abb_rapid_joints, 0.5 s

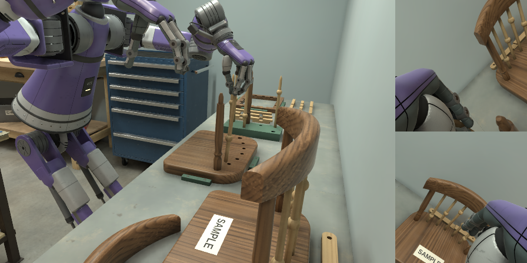R joints 116 75 -57 111 -101 90 -146, 487 -337 368, 0 0 -100, 100 -1 0, 96, tips 15 -12 123, 21 106 124, 4 106 125, -13 107 122. L joints 107 16 -65 93 50 -90 50, 577 -37 267, 0 0 -100, -96 28 0, 0, tips 15 -37 124, 23 -51 125, 6 -54 126, -10 -40 57. Torso joints 418. Base. Camera 761 -858 448, -31 88 -35, 94 34 2
T_ROB_R: MoveAbsJ [116.1,74.7,-56.8,111.4,-100.8,89.9,-145.6], vmax, fine, tool0;
T_ROB_R: g_MoveTo 96.0;
T_ROB_R: Set_thumb [15.0,-12.0,123.1];
T_ROB_R: Set_index [21.1,105.6,124.2];
T_ROB_R: Set_middle [4.0,106.3,125.3];
T_ROB_R: Set_ring [-12.5,106.7,121.6];
T_ROB_L: MoveAbsJ [106.8,16.1,-65.0,92.7,50.3,-89.6,50.4], vmax, fine, tool0;
T_ROB_L: g_MoveTo 0.3;
T_ROB_L: Set_thumb [15.3,-37.3,124.1];
T_ROB_L: Set_index [23.5,-50.7,125.3];
T_ROB_L: Set_middle [6.1,-54.4,126.2];
T_ROB_L: Set_ring [-10.5,-40.0,56.9];
Set_torso [417.7];
Set_base [0.0,0.0,0.0];

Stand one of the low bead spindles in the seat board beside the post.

T_ROB_L: MoveAbsJ [106.4,17.0,-65.6,95.4,48.3,-89.5,51.8], vmax, fine, tool0;
T_ROB_L: g_MoveTo 0.0;
T_ROB_L: Set_thumb [14.3,-42.0,122.6];
T_ROB_L: Set_index [23.1,-49.3,125.0];
T_ROB_L: Set_middle [5.9,-50.5,124.3];
T_ROB_L: Set_ring [-10.5,-40.6,57.6];
